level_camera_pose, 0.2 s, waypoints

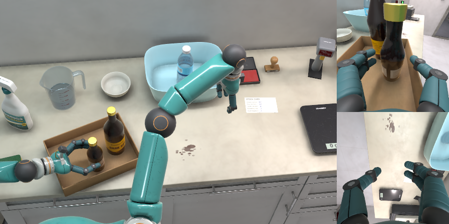R 223 1362 1008, 1 100 1, -25 -1 97, 51, tips 0 -35 145, 12 33 146, -12 33 146. L -242 1537 895, 84 30 44, 47 0 -89, 76, tips 0 47 145, 12 -46 147, -12 -46 147. Camera 1630, 2 82 58, 100 -2 0
R556840502501600501475499597051t500500500i500500500m500500500 L440884474584530544547500411076t500500500i500500500m500500500

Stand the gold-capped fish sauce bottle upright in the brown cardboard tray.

R556841502501600501475499597051t500499500 L434877471584530544546500411076m500499500
